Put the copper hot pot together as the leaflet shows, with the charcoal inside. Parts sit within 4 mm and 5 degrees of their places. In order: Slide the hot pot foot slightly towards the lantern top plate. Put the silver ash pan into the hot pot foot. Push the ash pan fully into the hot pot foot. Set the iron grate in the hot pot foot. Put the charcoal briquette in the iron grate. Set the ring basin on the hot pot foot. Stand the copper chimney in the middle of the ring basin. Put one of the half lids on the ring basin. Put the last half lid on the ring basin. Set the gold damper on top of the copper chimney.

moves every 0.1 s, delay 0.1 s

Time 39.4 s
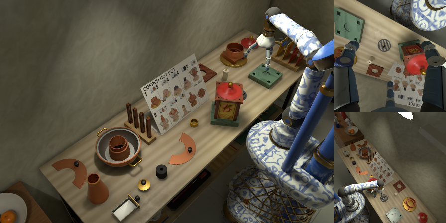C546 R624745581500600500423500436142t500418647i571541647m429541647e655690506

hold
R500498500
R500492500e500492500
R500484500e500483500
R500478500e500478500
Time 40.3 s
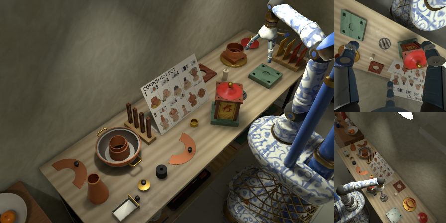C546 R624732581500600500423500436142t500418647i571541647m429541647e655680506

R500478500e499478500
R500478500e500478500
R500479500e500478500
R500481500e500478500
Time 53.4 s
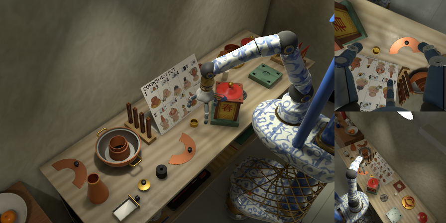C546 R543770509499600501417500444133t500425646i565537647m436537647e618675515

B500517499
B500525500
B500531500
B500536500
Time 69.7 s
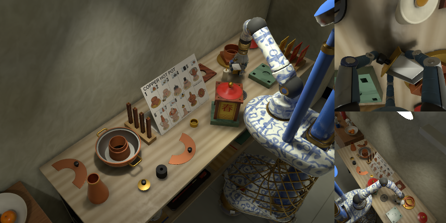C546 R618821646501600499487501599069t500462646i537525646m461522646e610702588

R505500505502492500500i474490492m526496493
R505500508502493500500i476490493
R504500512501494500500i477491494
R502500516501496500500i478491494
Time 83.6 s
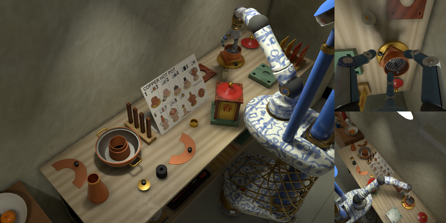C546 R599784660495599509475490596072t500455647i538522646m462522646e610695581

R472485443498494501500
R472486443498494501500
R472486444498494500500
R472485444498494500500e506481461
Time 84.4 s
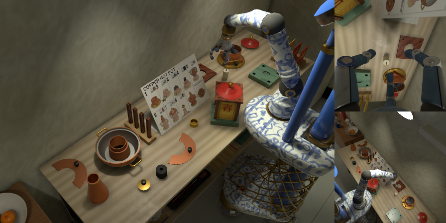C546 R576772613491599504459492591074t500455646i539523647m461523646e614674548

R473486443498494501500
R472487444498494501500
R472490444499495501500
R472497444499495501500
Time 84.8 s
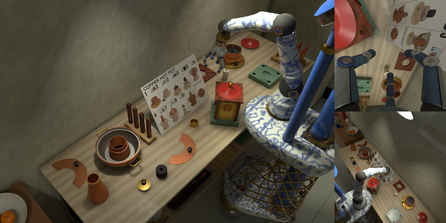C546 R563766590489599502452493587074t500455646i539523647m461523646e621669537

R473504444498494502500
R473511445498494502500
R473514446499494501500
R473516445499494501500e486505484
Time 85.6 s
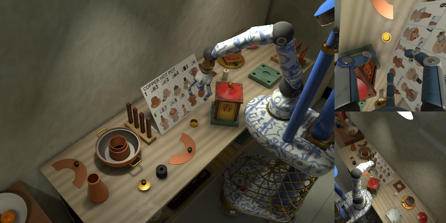C546 R540776542486599498438493578074t500455646i539523647m461523646e616670524

R473517445499494502500
R473517446499494503500
R473516446499495503500
R473516446499495502500
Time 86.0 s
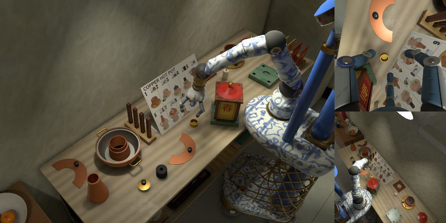C546 R528783519483599496433492573074t500455646i539523647m461523646e608676516

R472516446499494502500e479522475
R472517445499494503500e480524474
R472516445499494503500e481526475
R473516446499494503500e480528476
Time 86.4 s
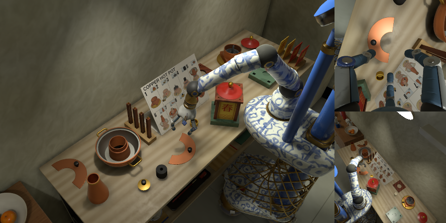C546 R516790496482598494427491568074t500455646i539523647m461523646e599685506

R472516446499494503500e481531476
R472516447499495503500
R472517448499495503500
R474521452499495502500
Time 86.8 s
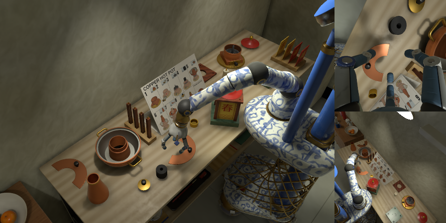C546 R505797473480598492422489562074t500455646i539523647m461523646e590698495

R476525459499496502500
R483524474499497502500
R489520488
R494511497
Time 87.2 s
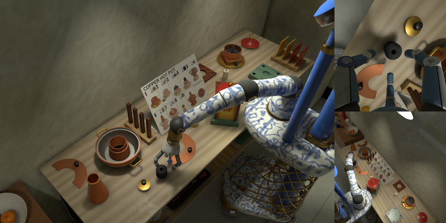C546 R497806458479597490419488558074t500455646i539523647m461523646e583716489

R497504500
hold
hold
hold
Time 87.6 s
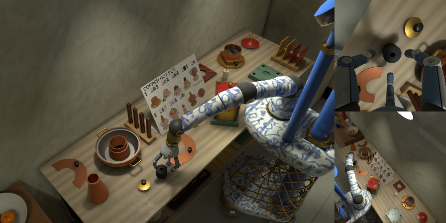C546 R495809457478597489419488558074t500455646i539523647m461523646e581720488

hold
R496507500t500505500i496497500m504497500
R493514500
R492518500t500505500i496497500m504498500
R494518499500501501500t500505500i496498500m504498500
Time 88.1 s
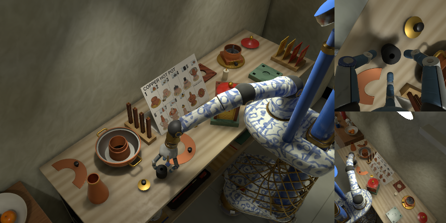C546 R494811457478597490419488558070t500457647i537521647m463521646e580723489

R496517499t500505500i496498500m504498500
R497513499t500505500i495498500m504498500
R498506499t500505500i496498500m504498500
R500502500t500502500i496497500m504498500
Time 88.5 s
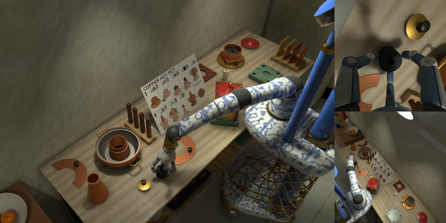C546 R492819457477597490420487558057t500464647i532518647m468519646e578729488

Rt500499500i496497500m504498500
Ri500499500m504498500
Rt500503499i497498499m502499499
Rt500509498i490495497m508495497
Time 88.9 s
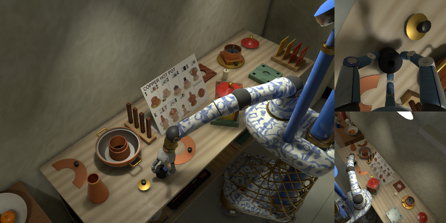C546 R492820457477597490420487558053t500464647i530517647m471517647e578730488

Rt500514496i483491494m514492494
Rt500514496i482490493m517491494
R500498500
R501490501
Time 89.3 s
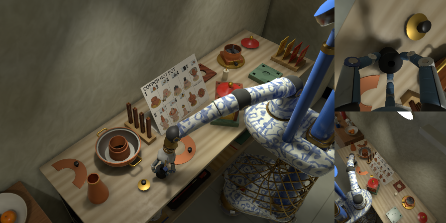C546 R492820457477597490420487558049t500468646i528517646m472516646e578730488

R502479505
R509469517500502500500
R516464530501504499500
R522467542501505499500
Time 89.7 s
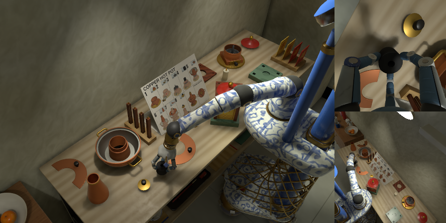C546 R493812460477597490420487559049t500468646i528516646m472516646e580722489

R525473551500506499500
R528477556500507499500
R529478555501508498500e521460519
R529478555501508498500e522464519
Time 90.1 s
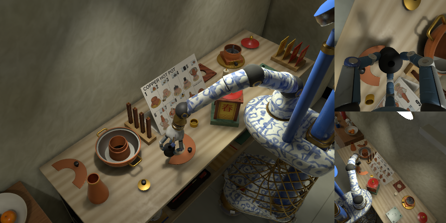C546 R502802476477597491425488565049t500468646i528516646m472516646e588700497

R528478554501507498500m517493494e522468521
R528478556501507498500e522471524
R527478555500507499500e523473524
R527478554500507499500
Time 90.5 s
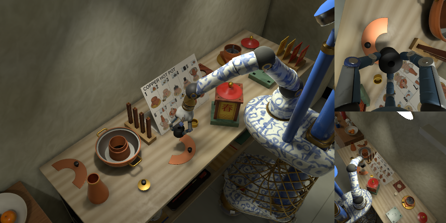C546 R515791502477597495433488573049t500468646i528516646m473516646e598685507

R528477555501507498500
R528477556501508498500
R528478555501508499500
R528478555501507499500
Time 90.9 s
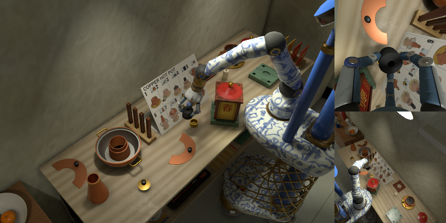C546 R526783522478597497439489579049t500468646i528516646m473516646e608675516

R528478555500507499500
R527478555500507499500
R527478556501507499500
R528478554501507499500
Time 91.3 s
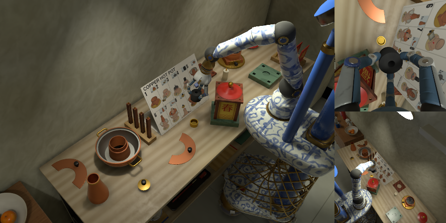C546 R539773548478597499449489585049t500468646i528516646m473516646e619669525

R528478555501508499500
R528481556501508499500
R528486557500508499500
R528493557500507500500
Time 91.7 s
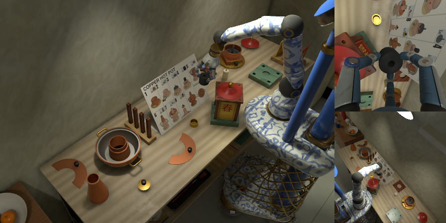C546 R551764571478598502458489590049t500468646i528516646m473516646e627667532

R529499557501507500500
R529504557501508500500m518494494e488504511
R528507557501508500500
R528508556501507500500
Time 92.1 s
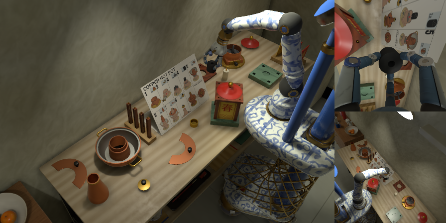C546 R564763595478598504468489594049t500468646i528516646m473516646e626667537

R529508557501507500500
R529508557501508500500
R529508557501508500500
R528508557501508500500
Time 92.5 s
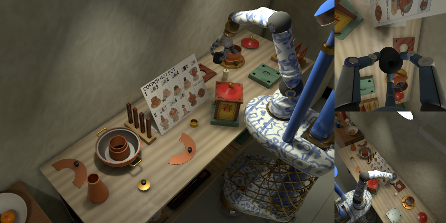C546 R574766616479598506477489597049t500468646i529516646m473517646e618671547

R529508557501508501500
R528508556501507501500
R529507557501507500500
R528508556502508500500e496526540
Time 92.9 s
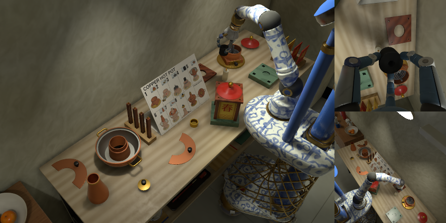C546 R588770643479597509489489599049t500468646i529516646m473517646e614679563

R529508557502508501500e500529541
R529507557501507501500
R529508556501507501500
R526512553501507501500
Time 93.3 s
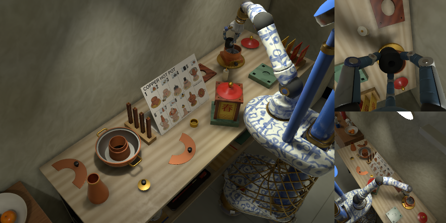C546 R601774667480597511500488599049t500468646i529516646m473517646e614692581

R523516546502507501500
R515518532
R507517517501502501500
R502510506501501500500i482492494m517492494
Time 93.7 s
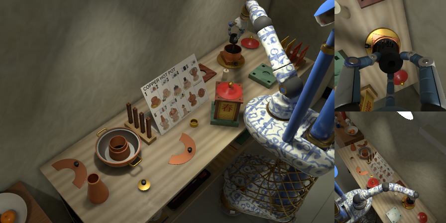C546 R610779684480597513508488599049t500468646i529516646m473517646e621706596

R500503502501501500500
hold
hold
hold
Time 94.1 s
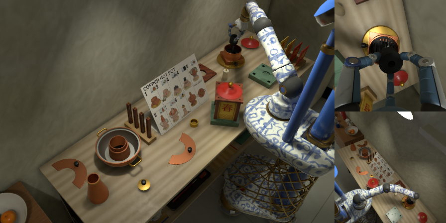C546 R611783687480597514510487599049t500468646i528517646m473517646e622709598

hold
R501503498499500498500
R502507497498500496500
R502509498
R501508499
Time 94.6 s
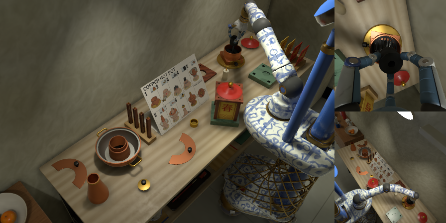C546 R612785687483598513509489599049t500468646i528517646m473517646e621709598

R500509499
R500511500
R500516500
R500520500
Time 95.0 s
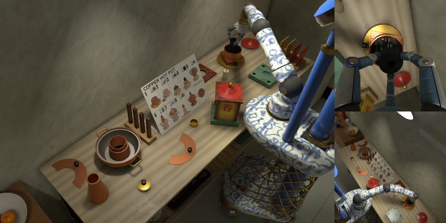C546 R612790686483598513509489599049t500468646i528517646m473517646e620711599

R500521500
R500521500
R500521500
R500520500e495511503
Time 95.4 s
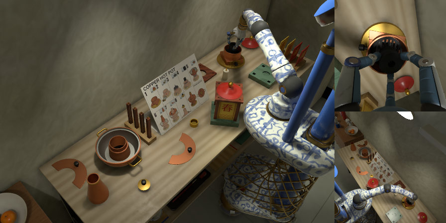C546 R612798686483598513509489599049t500468646i528517646m473517646e620714600

R500514499i482490493m518493493e496507502
R500507500
R501503500
Ri483491494
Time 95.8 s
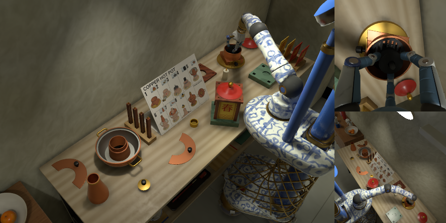C546 R612804686483598513509489599048t500468646i528517646m473517646e619717601

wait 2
R500500499t500506498i491495497m509497497
R500499499t500499500i499500500m500499500
Ri501500500m499500500
R500498500t500498500i501500500m499501500
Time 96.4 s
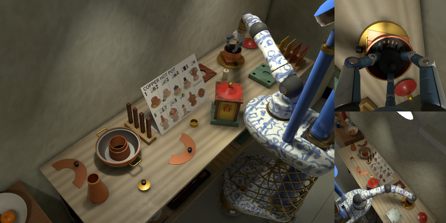C546 R612804686483598513509489599050t500468646i529518646m472517646e619717601

R501490499t500498500i501501500m499501500
R502480495t500498500i502501500m498502500
R498470484500498499500t500492500i507504500m493504500
R491466472500496499500t500487500i511506500m488506500
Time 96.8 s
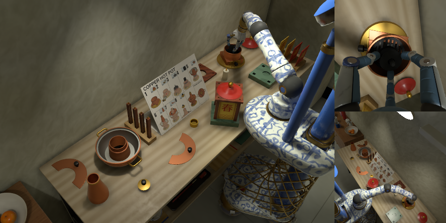C546 R612800685483598513509489599055t500465646i531518647m470518646e619714600

R480472460500495498500t500483500i515508500m485508500
R474480452499494497500t500483500i514508500m485508500
R470484448499493497500t500489500m489506500e480468459
R469485447499492498500i505503500m494503500e483471457
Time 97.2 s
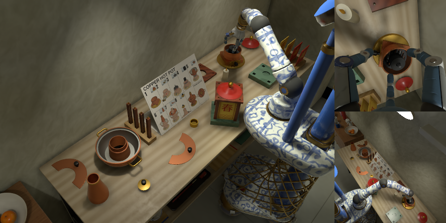C546 R605789670485598512502488599089t500447646i545526647m456526647e613698586

R469486447499492497500
R470486447499493497500
R470486447499493497500
R469486446498492498500
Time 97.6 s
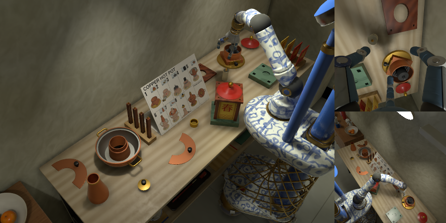C546 R593783648487599511491488599100t500442646i550529647m450529647e608686568

R469486448498492498500
R469486447499492497500
R469486447499493497500
R470486448499493498500e505489467
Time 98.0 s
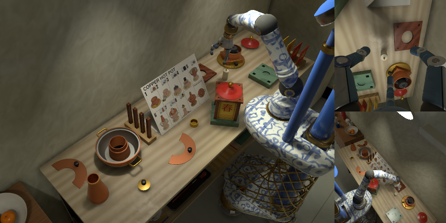C546 R579777626489599509479489597100t500442646i550529647m450529647e609678551

R468487450499492498500
R465489450499492498500
R463491453498493498500
R460493454498493498500
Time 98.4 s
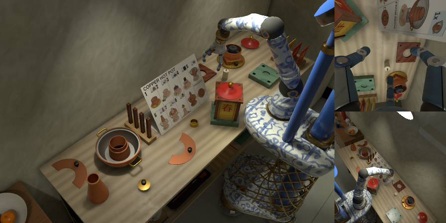C546 R566771605491599508469490594100t500442646i550529647m450529647e611674538

R458495455499492498500
R457496455499492498500
R460497457499493498500e483509483
R464497462499494499500
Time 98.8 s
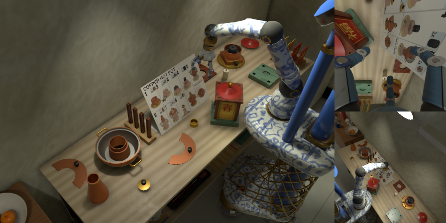C546 R548769585494600505458493591100t500442646i550529647m450529647e608675531

R473498471499495499500
R482499482499497499500
R491499491499498500500
hold
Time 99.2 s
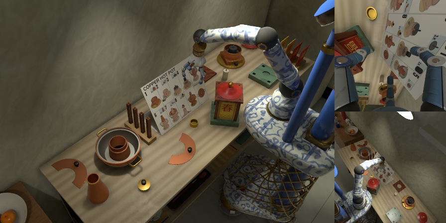C546 R536768573496600504452495588100t500442646i550529647m450529647e602678527

hold
hold
B499500500
B493503500
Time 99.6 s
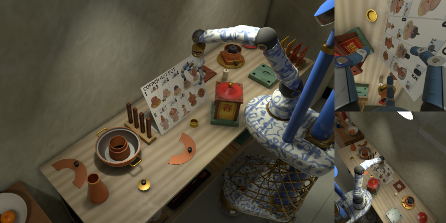C546 R535768572496600504451495587100t500442646i550529647m450529647e602678527

B484509499
B475513499
B472514499
B476512500
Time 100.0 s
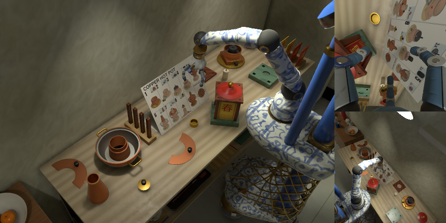C546 R537768566496600503451495587100t500442646i550529647m450529647e604678520

B487507500
B496504500
B501508500
B501516499
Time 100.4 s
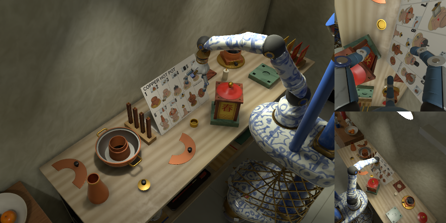C546 R540768558495600504451495587100t500442646i550529647m450529647e606678513

B500524500
B500531500
B500536500
B500541500
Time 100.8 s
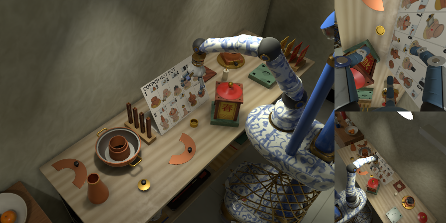C546 R533768552495600503452495587100t500442646i550529647m450529647e599678507

B500545500
B500548500
B500550500
B500550500
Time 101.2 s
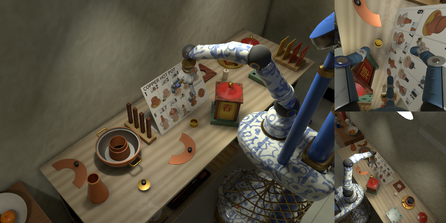C546 R520768539496600504452495587100t500442646i550529647m450529647e586678494

B500549500
B500546500
B500542500
B500538500
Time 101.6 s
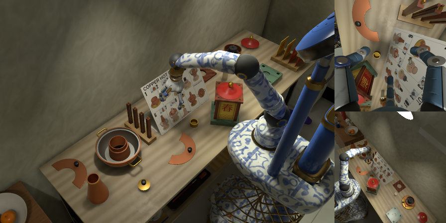C546 R505768525496600504452495587100t500442646i550529647m450529647e572678479

B500532500
B500526500
B500519500
B500511500
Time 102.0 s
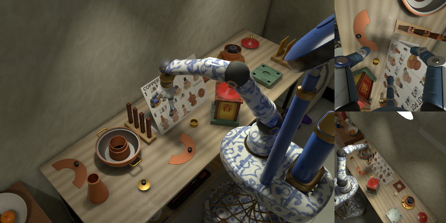C546 R495768515496600504452495587100t500442646i550529647m450529647e562678469

B502504500
B509504500
B519509500
B528514501
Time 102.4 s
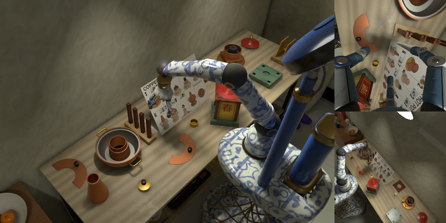C546 R493768513495600504452495587100t500442646i550529647m450529647e558678468

B532517501
B531516500
B526513500
B516507500
